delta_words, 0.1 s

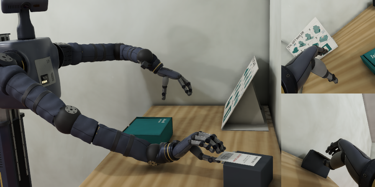R 208 431 1073, 79 34 -51, 28 -94 -19, 26, tips 15 27 124, 21 68 125, 4 69 125, -12 68 122, -27 69 109. L 135 365 1626, 17 98 -4, -95 18 26, 96, tips 15 12 123, 21 -104 125, 4 -106 125, -13 -107 122, -28 -104 102. Base. Camera 510, -1 21 98, 100 6 0

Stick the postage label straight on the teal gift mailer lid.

R right 9 down 1 near 5 tipaway 0 close 4t500502500i500498500m500498500r500500500l500499500 L right 0t500500500i500498500m500500500r500500500l500500500 B500500500
